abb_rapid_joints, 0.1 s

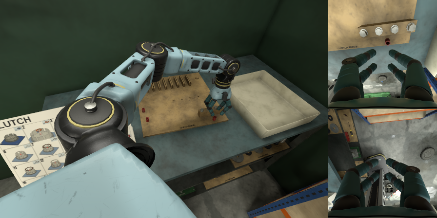R joints 92 64 -81 113 -85 99 -23, 434 -260 273, 0 0 -100, -30 -96 0, 15, tips 19 -16 131, 19 15 131, -19 16 131, -19 -16 131. L joints 80 50 -95 66 -81 77 -11, 542 336 100, -7 -15 -99, 90 -43 0, 26, tips 18 21 131, 19 -21 131, -19 -21 131, -19 21 131. Torso joints 743. Base. Head 58 49. Camera 95 66 641, 34 56 -75, 85 -52 0
T_ROB_R: MoveAbsJ [92.3,63.9,-81.2,113.4,-85.1,99.5,-22.8], vmax, fine, tool0;
T_ROB_R: g_MoveTo 14.7;
T_ROB_R: Set_thumb [18.6,-15.6,130.6];
T_ROB_R: Set_index [18.6,15.4,131.0];
T_ROB_R: Set_middle [-18.6,15.8,130.7];
T_ROB_R: Set_ring [-18.6,-15.6,130.7];
T_ROB_L: MoveAbsJ [80.1,49.9,-95.4,66.2,-80.8,77.1,-11.4], vmax, fine, tool0;
T_ROB_L: g_MoveTo 25.7;
T_ROB_L: Set_thumb [18.5,21.0,131.2];
T_ROB_L: Set_index [18.6,-21.0,131.3];
T_ROB_L: Set_middle [-18.6,-20.6,131.3];
T_ROB_L: Set_ring [-18.6,20.7,130.8];
Set_torso [743.4];
Set_base [0.0,0.0,0.0];
Set_head [58.5,48.7];

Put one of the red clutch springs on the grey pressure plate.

T_ROB_R: MoveAbsJ [92.3,64.0,-81.1,113.5,-85.0,99.5,-22.8], vmax, fine, tool0;
T_ROB_R: Set_thumb [18.6,-15.6,130.4];
T_ROB_R: Set_index [18.6,15.2,130.9];
T_ROB_R: Set_ring [-18.6,-15.3,130.3];
T_ROB_L: MoveAbsJ [78.3,45.5,-95.3,61.1,-80.7,75.3,-9.9], vmax, fine, tool0;
T_ROB_L: Set_thumb [18.5,21.1,131.6];
T_ROB_L: Set_index [18.6,-21.1,131.5];
T_ROB_L: Set_middle [-18.6,-20.8,131.5];
T_ROB_L: Set_ring [-18.6,20.8,130.7];
Set_head [58.4,48.7];
